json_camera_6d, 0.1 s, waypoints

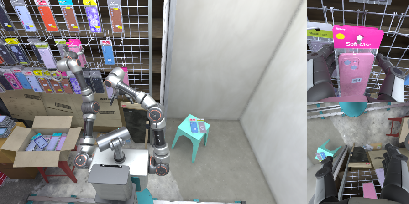R -227 -1 1218, 0 73 68, -100 -4 4, 126, tips 0 -75 145, 23 74 147, 0 74 147, -23 74 147. L -593 -400 1293, -3 -68 73, 100 -1 2, 93, tips 0 56 145, 23 -54 147, 0 -54 147, -23 -54 147. Base. Camera 1995, 0 -73 -68
{"right": {"position": [-0.227, -0.001, 1.218], "rotation": [-0.058, 0.680, -0.731, -0.998, -0.042, 0.039], "gripper": 0.126, "thumb": [0.000, -0.075, 0.145], "index": [0.023, 0.074, 0.147], "middle": [0.000, 0.074, 0.147], "ring": [-0.023, 0.074, 0.147]}, "left": {"position": [-0.593, -0.400, 1.293], "rotation": [0.004, -0.733, -0.680, 1.000, -0.015, 0.022], "gripper": 0.093, "thumb": [0.000, 0.056, 0.145], "index": [0.023, -0.054, 0.147], "middle": [0.000, -0.054, 0.147], "ring": [-0.023, -0.054, 0.147]}, "base": [0.000, 0.000, 0.000]}

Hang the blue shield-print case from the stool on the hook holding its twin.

{"right": {"position": [-0.227, -0.001, 1.218], "rotation": [-0.058, 0.680, -0.731, -0.998, -0.043, 0.040], "gripper": 0.126, "thumb": [0.000, -0.075, 0.145], "index": [0.023, 0.074, 0.147], "middle": [0.000, 0.074, 0.147], "ring": [-0.023, 0.074, 0.147]}, "left": {"position": [-0.589, -0.357, 1.246], "rotation": [0.002, -0.727, -0.687, 1.000, -0.016, 0.020], "gripper": 0.093, "thumb": [0.000, 0.057, 0.145], "index": [0.023, -0.055, 0.146], "middle": [0.000, -0.055, 0.146], "ring": [-0.023, -0.054, 0.147]}, "base": [0.000, 0.000, -0.001]}
